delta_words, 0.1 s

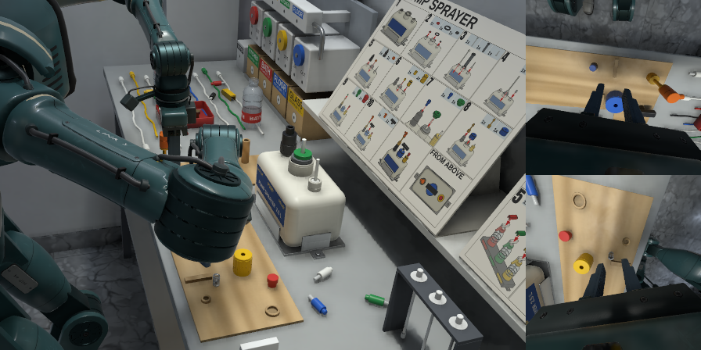R -38 620 785, 0 100 0, -74 0 -68, 30. L -142 584 1057, 2 100 2, -22 -2 98, 33. Base. Camera 689, 4 50 86, 100 -7 0

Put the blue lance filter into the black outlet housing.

L right 2 down 22 near 42 tipleft 1
